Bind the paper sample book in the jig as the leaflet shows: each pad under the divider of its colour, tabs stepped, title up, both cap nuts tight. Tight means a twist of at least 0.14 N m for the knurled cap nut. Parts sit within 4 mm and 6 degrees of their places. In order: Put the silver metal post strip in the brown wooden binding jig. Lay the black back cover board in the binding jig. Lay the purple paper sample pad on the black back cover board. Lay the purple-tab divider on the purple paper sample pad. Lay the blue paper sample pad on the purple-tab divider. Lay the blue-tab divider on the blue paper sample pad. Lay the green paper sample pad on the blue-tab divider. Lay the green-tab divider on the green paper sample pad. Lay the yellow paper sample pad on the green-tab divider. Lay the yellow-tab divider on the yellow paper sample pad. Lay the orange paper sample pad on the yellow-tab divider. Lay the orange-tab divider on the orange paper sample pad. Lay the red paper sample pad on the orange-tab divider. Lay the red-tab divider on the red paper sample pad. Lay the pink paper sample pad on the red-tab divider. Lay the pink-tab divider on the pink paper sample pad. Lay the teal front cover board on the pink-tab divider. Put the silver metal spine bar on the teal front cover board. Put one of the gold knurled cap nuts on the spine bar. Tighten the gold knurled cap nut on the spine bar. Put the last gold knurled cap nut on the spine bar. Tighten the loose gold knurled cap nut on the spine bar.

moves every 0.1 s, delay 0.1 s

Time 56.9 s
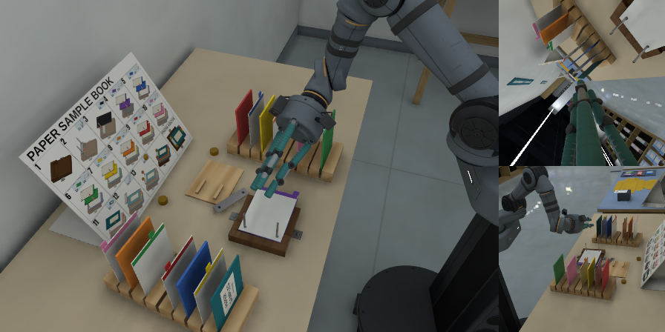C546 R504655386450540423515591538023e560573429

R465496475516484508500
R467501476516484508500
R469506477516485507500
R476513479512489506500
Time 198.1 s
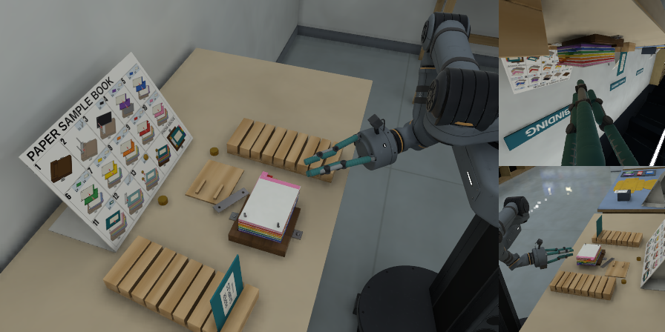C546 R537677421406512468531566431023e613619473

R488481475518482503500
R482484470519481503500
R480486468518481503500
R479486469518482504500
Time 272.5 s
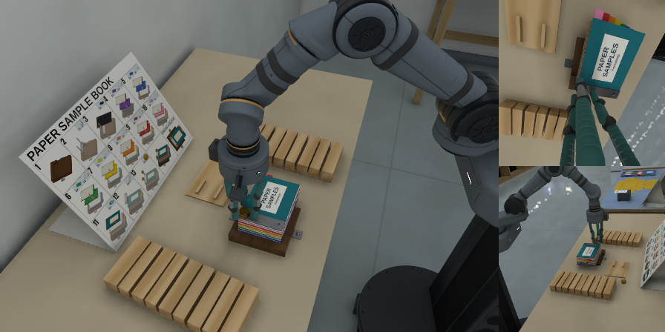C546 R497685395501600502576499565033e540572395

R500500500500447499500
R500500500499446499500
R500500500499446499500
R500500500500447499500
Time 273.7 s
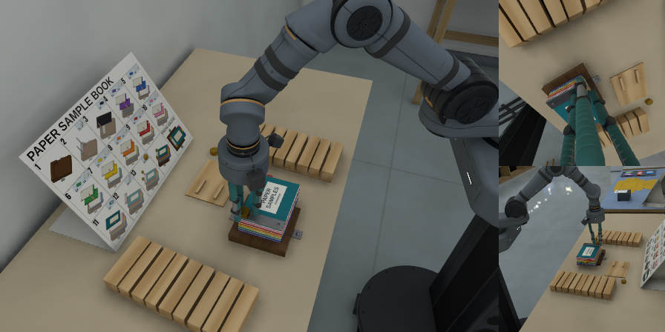C546 R497685395500600502400500502033e539570401

R500500500500447499500
R500500500499446500500
R500500500499450500484
R500500500500467500500
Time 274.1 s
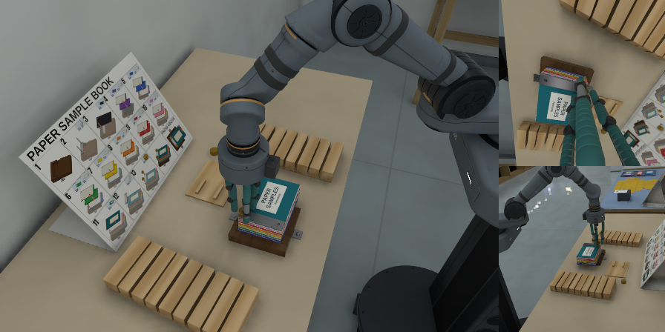C546 R497685395500600501429501430033e539571402

R500500500500486500500
hold
hold
hold
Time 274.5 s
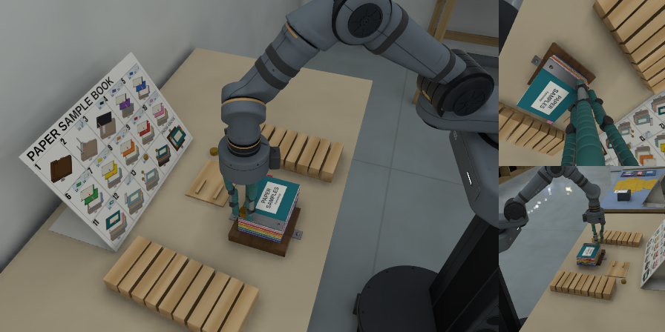C546 R497685395500600501454501411024e540571403

R500500500500500500492
hold
hold
R500500500500501500500
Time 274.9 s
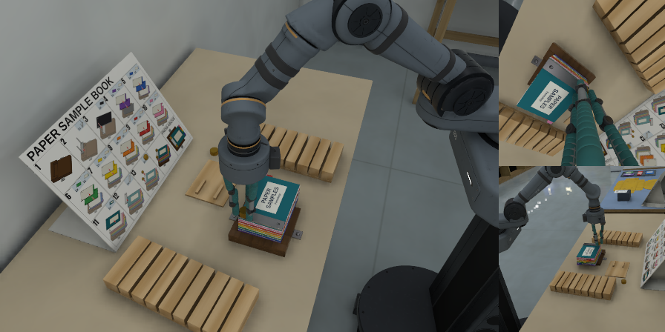C546 R497685395500600501454500411023e540571403

R500500500500506500500
R500500500500524500500
R500500501500543500500
R500500501500552500500
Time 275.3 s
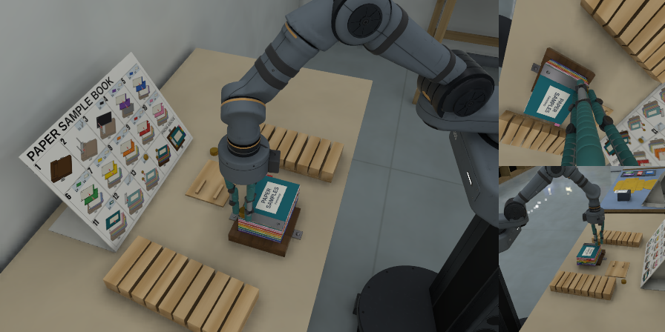C546 R497685395500600501433501426023e539571403

R500500500500554501500e500498492
R500500500500554501500
R500500500501553501500
R500500501501553501500
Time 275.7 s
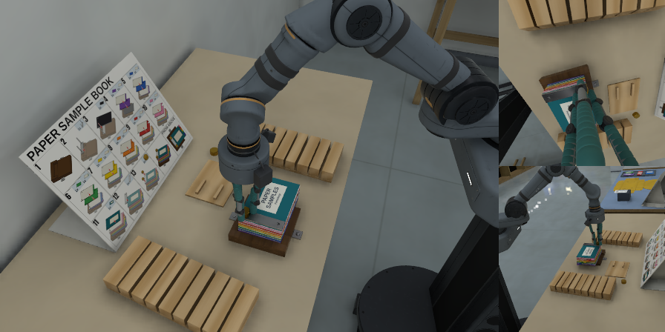C546 R497685395500600501400500497023e539570401

R500500501500553501500
R500500501500554501500
R500500501500554501500
R500500501501554501500
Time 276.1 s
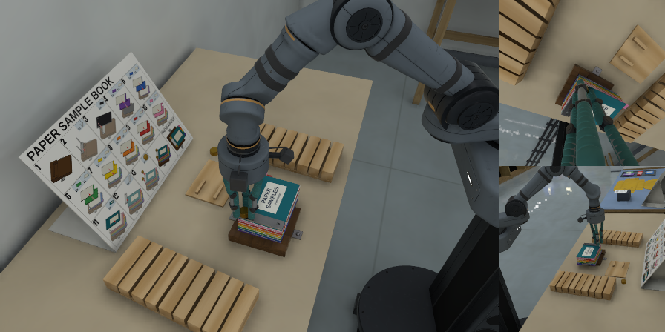C546 R497685395500600501428500570023e539570399

R500500501501553501500
R500500501500553501500
R500500501500554501500
R500500501501554501500
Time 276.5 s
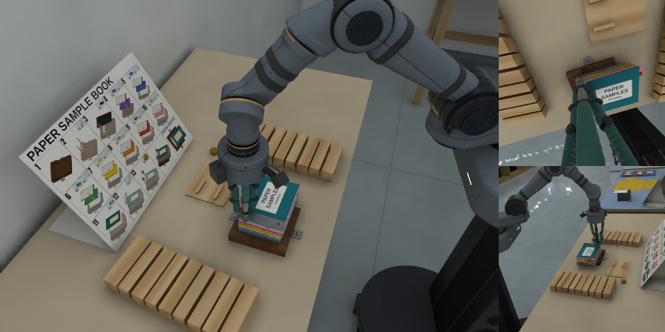C546 R497685395501600500501500600023e540571397

R500500501501553501500
R500500501501553501500
R500500501501554501500
R500500501501554501500
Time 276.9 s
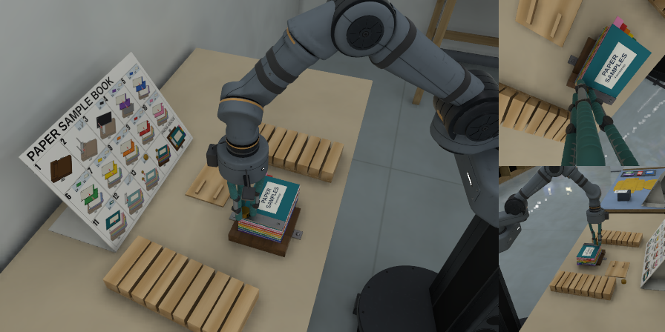C546 R497685395501600501572499569023e540572396

R500500501501554501500
R500500501501554501500
R500500501501553501500
R500500500501553501500
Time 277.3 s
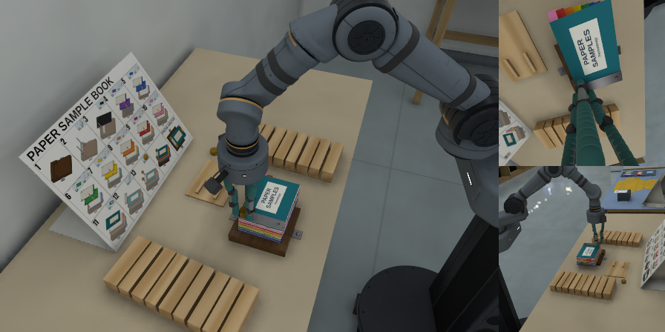C546 R497685395501600501600499495023e541573394

R500500500501554501500
R500500501500554501500
R500500501500553501500
R500500500501553501500
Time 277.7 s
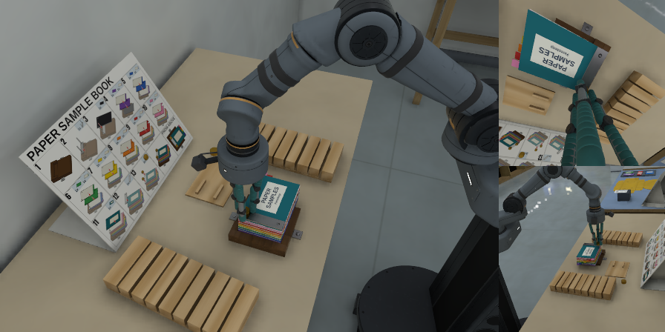C546 R497685395501600500565500424023e542574393

R500500500501550501510
R500500500501531501500
R500500500500507501500
R500500500500479500500
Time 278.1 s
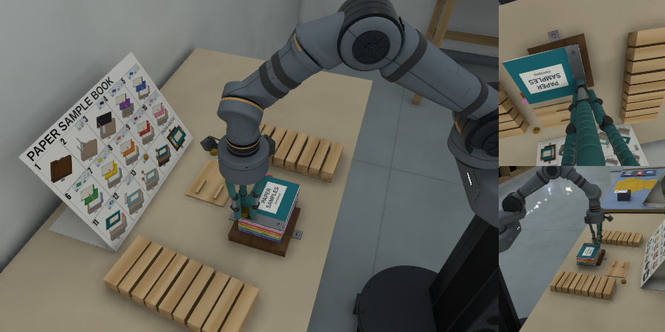C546 R497685395501600501515501401023e543575392

R500500500500457500500
R500500500500448500500
R500500500500447499500
R500500500501447499500
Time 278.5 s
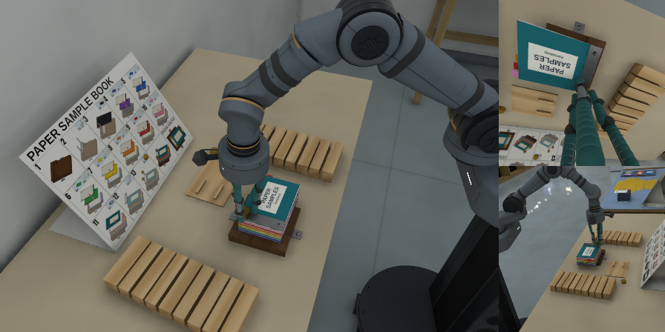C546 R497685395500600501569500428032e542574392

R500500500500447499500
R500500500500448499500
R500500500500448499500
R500500500500447499500
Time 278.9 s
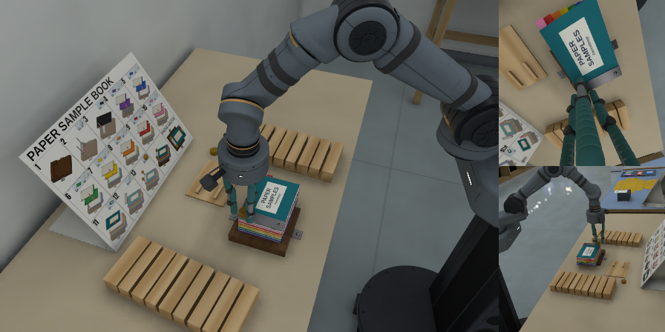C546 R497685395501600502600499498033e541573394

R500500500499447499500e500500502
R500500500499447499500
R500500499500447500500
R500500501500447500500
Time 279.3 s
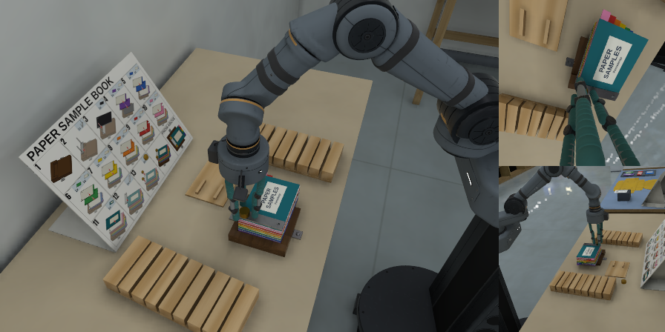C546 R497685395500600501571499571033e541572395

R500500501500448499500
R500500500500447499500
R500500499500447499500
R500500500500447499500
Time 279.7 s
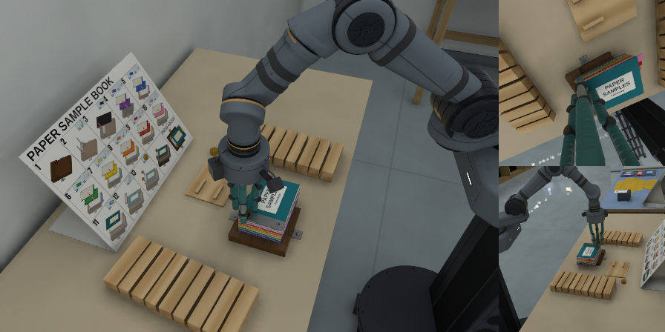C546 R497685395500600501499499600033e540571396

R500500500500447499500
R500500500500448499500
R500500500500448499500
R500500500500447499500
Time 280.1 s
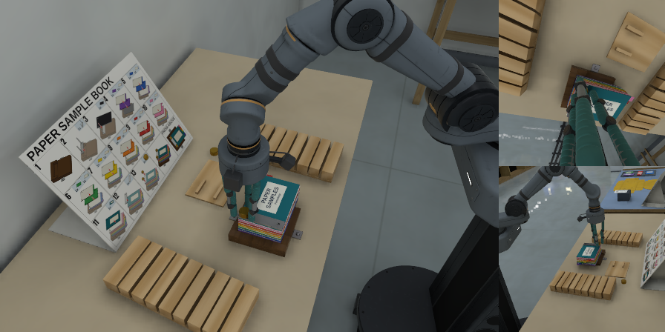C546 R497685395500600501428499569033e540570398

R500500500500447499500
R500500500500447499500
R500500500500451500484
R500500500500468500500
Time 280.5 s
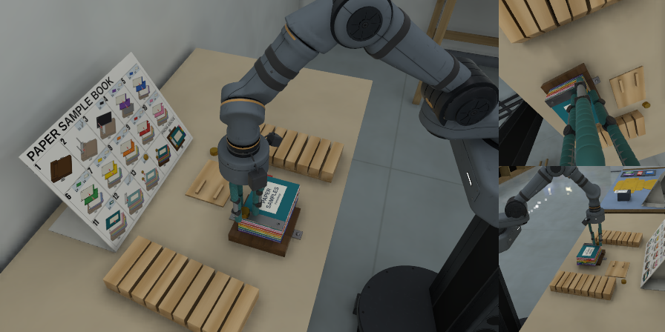C546 R497685395500600501400500497033e539571400

R500500500500486500500
hold
hold
R500500501500502500500
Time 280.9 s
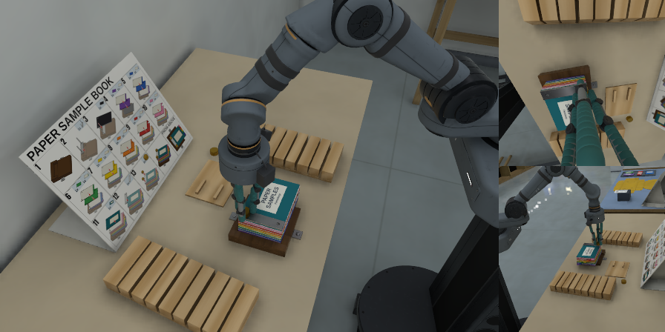C546 R497685395500600501403500477023e539570401

R500500501500506500492
R500500500500522500500
R500500500500540500500
R500500500500548500500
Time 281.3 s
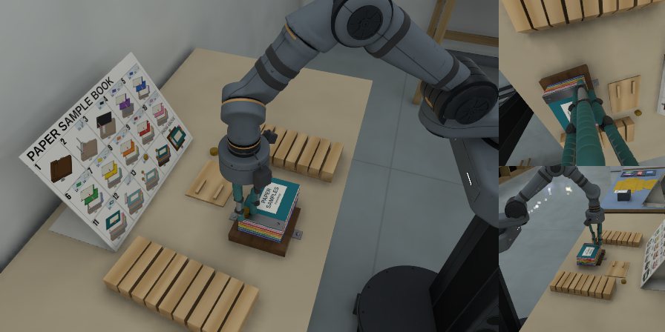C546 R497685395500600501400500500023e539570401

R500500501500549501500
R500500501500549501500
R500500501500549501500
R500500500500550501500
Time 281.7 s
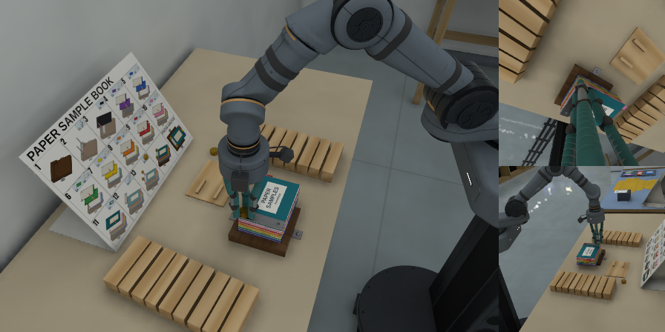C546 R497685395500600501426499567023e539570399

R500500500500550501500
R500500500500549501500
R500500500500549501500
R500500500500549501500
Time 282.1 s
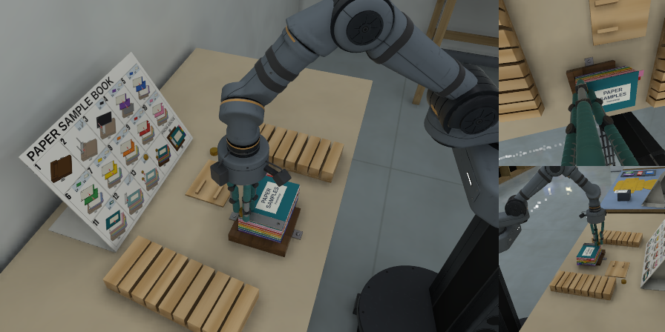C546 R497685395500600501491499600023e540571398

R500500500500549501500
R500500500500550501500
R500500500500549501500
R500500500500543501500
